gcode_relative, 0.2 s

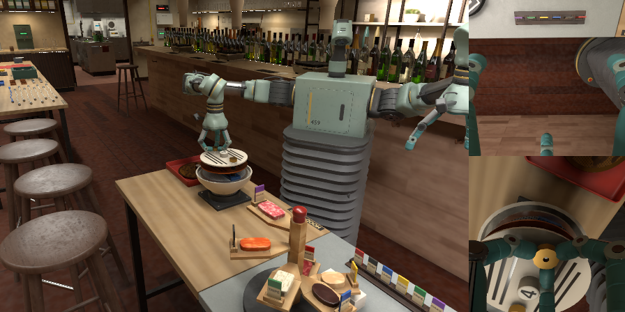R 346 -350 954, 0 0 -100, -80 60 0, 22, tips 0 -20 132, 16 9 131, -15 9 131. L 527 364 1141, 0 0 -100, 0 -100 0, 142, tips 0 82 147, 71 -41 147, -71 -41 147. Base. Camera 1375 259 1411, -82 -43 -37, -46 89 0

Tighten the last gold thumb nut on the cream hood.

T1 G91 G1 X0.1 Y0.4 Z-0.1 A-0.1 B0.0 C-25.9 S6.8
